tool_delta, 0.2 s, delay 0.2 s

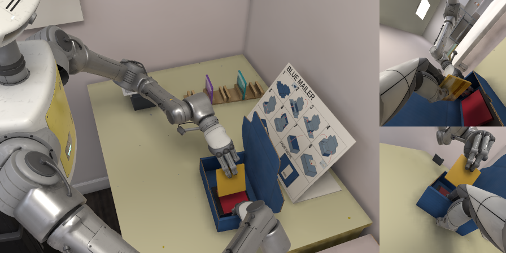R 164 1052 616, -6 97 23, -24 -24 94, 16, tips 16 35 134, 25 67 136, 6 67 135, -11 67 131. L 131 918 720, 45 82 -36, -23 49 84, 3, tips 17 -40 134, 26 -59 135, 7 -59 135, -11 -47 60. Base. Camera 1074, 0 71 71, 100 -1 0

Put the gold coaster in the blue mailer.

R500500500500500500501t500500500i500500500m500500500r500500500 L504505551502501501497t500481494i497509496m499511494r500500500 B500500500
